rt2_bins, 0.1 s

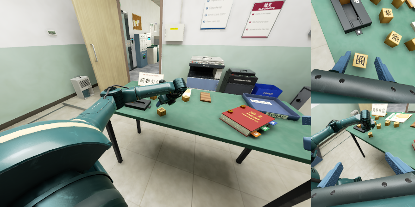R 399 -82 293, 14 87 -46, 97 -21 -11, 110. L 555 389 86, 17 58 -79, 96 -27 1, 62. Base. Camera 98 58 443, 65 55 -53, 65 -76 0

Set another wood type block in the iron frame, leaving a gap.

0 128 128 128 128 128 128 0 128 128 126 128 128 128 111 128 128 128
